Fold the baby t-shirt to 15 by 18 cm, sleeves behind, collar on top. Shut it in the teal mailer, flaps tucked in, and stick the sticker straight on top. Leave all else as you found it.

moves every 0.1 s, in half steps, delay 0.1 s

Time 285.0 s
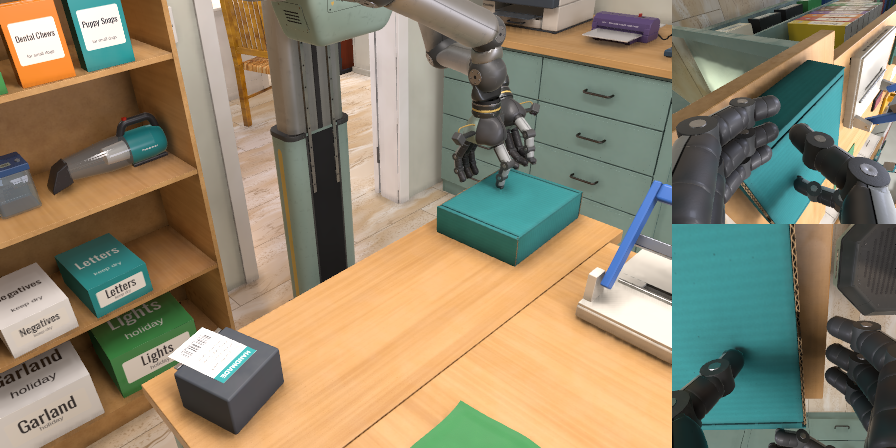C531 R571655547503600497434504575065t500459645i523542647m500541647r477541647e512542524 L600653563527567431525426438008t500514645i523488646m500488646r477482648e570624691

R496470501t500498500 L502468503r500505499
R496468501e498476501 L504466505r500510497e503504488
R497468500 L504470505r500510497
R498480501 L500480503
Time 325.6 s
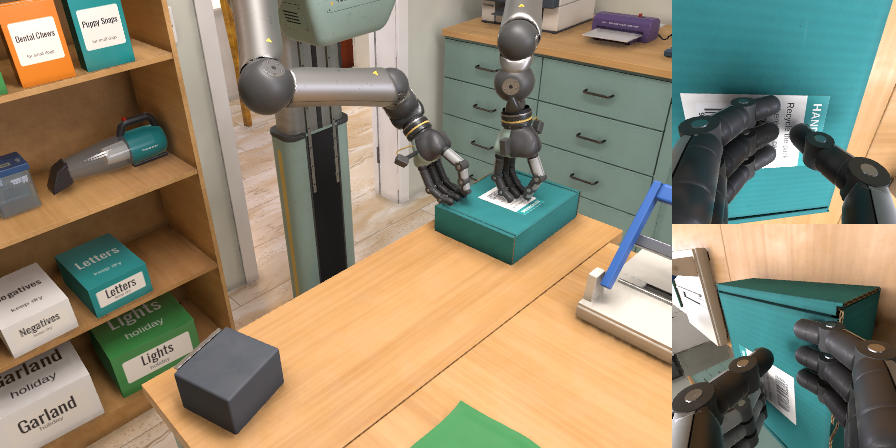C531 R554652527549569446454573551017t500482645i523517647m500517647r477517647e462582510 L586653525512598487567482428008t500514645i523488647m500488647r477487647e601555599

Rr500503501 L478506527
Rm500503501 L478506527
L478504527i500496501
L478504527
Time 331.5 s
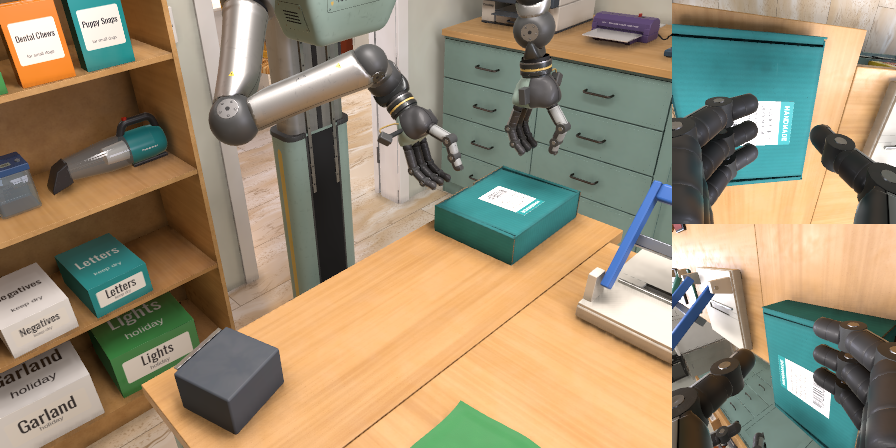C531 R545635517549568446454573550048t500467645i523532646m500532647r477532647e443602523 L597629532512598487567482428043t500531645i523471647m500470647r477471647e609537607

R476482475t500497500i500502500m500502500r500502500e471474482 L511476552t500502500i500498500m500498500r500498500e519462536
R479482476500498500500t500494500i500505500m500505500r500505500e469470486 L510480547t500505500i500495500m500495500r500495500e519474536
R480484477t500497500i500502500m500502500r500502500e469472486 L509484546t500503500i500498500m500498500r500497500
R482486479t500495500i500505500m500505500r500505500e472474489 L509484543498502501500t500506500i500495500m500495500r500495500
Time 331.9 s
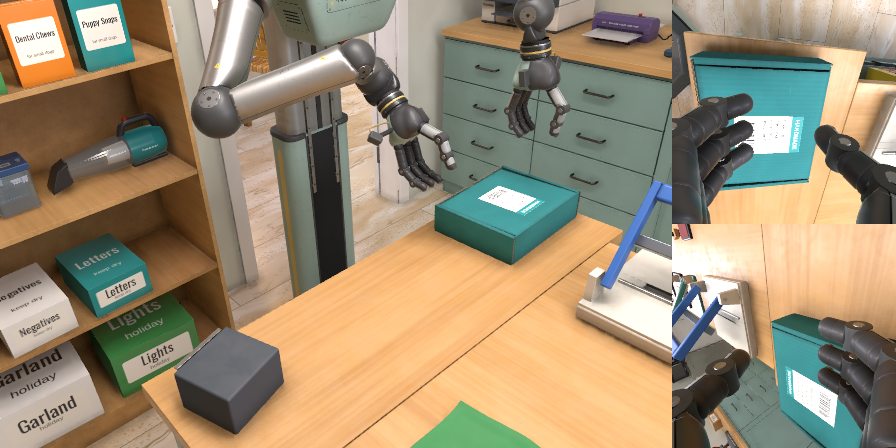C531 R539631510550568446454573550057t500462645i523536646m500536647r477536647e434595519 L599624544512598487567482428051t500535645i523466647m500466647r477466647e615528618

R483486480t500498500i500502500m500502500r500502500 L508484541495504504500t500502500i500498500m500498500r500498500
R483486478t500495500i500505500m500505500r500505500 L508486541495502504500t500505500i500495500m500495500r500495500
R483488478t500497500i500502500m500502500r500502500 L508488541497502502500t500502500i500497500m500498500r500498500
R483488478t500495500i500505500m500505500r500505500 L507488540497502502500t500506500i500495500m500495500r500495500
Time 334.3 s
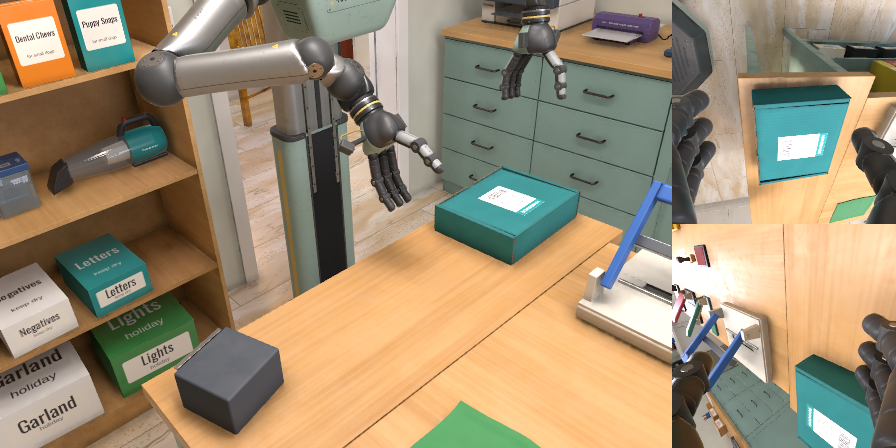C531 R527625488549568446454573550121t500430645i523569647m500569647r477569647e414578518 L605617574503597475563479425116t500566645i523433647m500433647r477433647e629529659

Rt500495500i500503500m500503500 Lt500507500
Lm500498500r500498500
Rr500501500
hold
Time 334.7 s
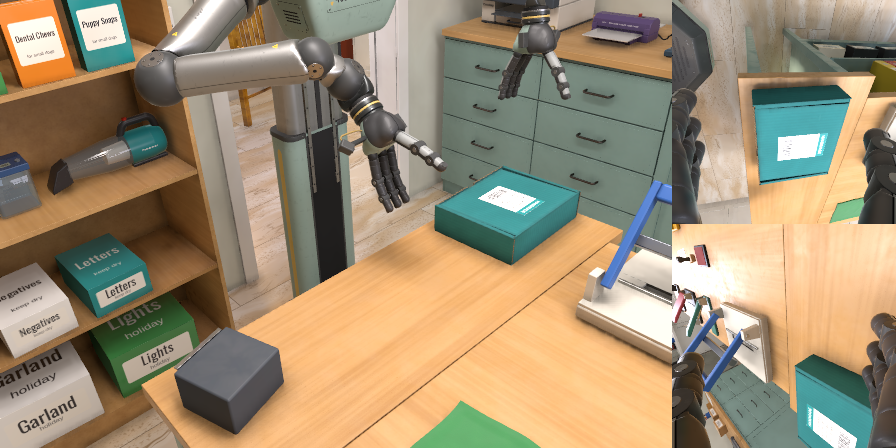C531 R527625489549568446454573550126t500424645i523574647m500574647r477573646e414578518 L605617574503597475563479425126t500575645i523426647m500426647r477426647e629529658

hold
hold
hold
hold
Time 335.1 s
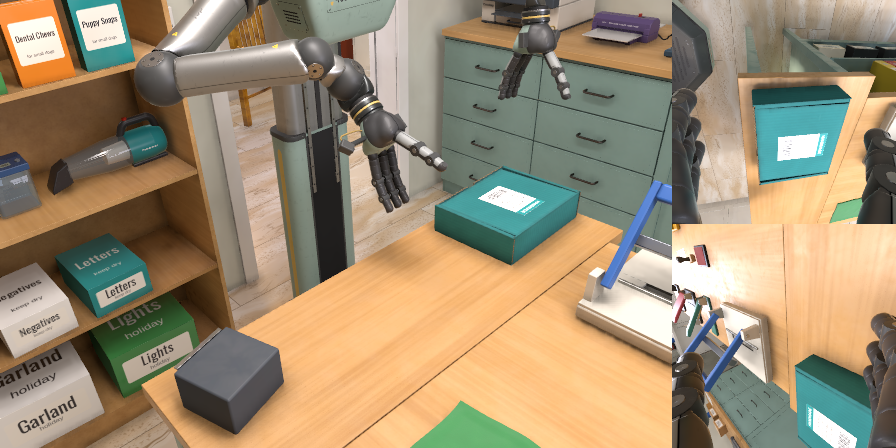C531 R527625488549568446454573550126t500424645i523574647m500574647r477574646e414578518 L605617574503597475563479425126t500576645i523426647m500426647r477426647e629529658

hold
hold
hold
hold
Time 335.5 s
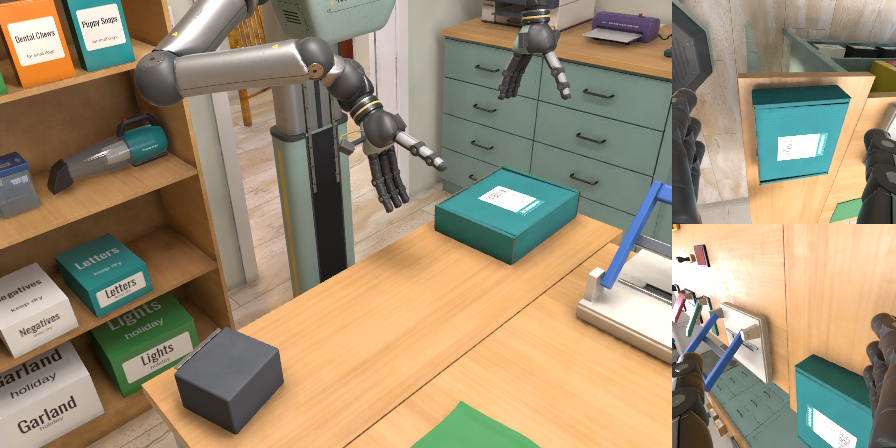C531 R527625489549568446454573550126t500424645i523574647m500574647r477574646e414578518 L605617574503597475563479425126t500576645i523426647m500426647r477426647e629529658

done
